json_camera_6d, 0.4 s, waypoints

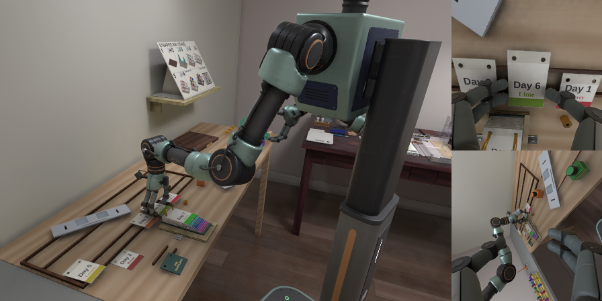R 168 -80 1157, -83 55 -12, 45 78 42, 67, tips 0 -43 142, 12 41 143, -12 41 143. L -240 205 1036, -5 92 38, 34 -35 88, 56, tips 0 37 135, 12 -36 136, -12 -37 136. Base. Camera 615, 5 -92 -39
{"right": {"position": [0.168, -0.080, 1.157], "rotation": [-0.329, -0.296, 0.897, 0.454, 0.783, 0.425], "gripper": 0.067, "thumb": [0.000, -0.043, 0.142], "index": [0.012, 0.041, 0.143], "middle": [-0.012, 0.041, 0.143]}, "left": {"position": [-0.240, 0.205, 1.036], "rotation": [-0.940, -0.170, 0.297, 0.339, -0.346, 0.875], "gripper": 0.056, "thumb": [0.000, 0.037, 0.135], "index": [0.012, -0.036, 0.136], "middle": [-0.012, -0.037, 0.136]}, "base": [0.000, 0.000, 0.000]}

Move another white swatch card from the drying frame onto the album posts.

{"right": {"position": [0.168, -0.080, 1.158], "rotation": [-0.329, -0.296, 0.897, 0.454, 0.783, 0.425], "gripper": 0.067, "thumb": [0.000, -0.043, 0.141], "index": [0.012, 0.041, 0.143], "middle": [-0.012, 0.041, 0.143]}, "left": {"position": [-0.241, 0.209, 1.037], "rotation": [-0.940, -0.169, 0.297, 0.338, -0.344, 0.876], "gripper": 0.046, "thumb": [0.000, 0.032, 0.129], "index": [0.012, -0.032, 0.131], "middle": [-0.012, -0.031, 0.131]}, "base": [0.000, 0.000, 0.000]}
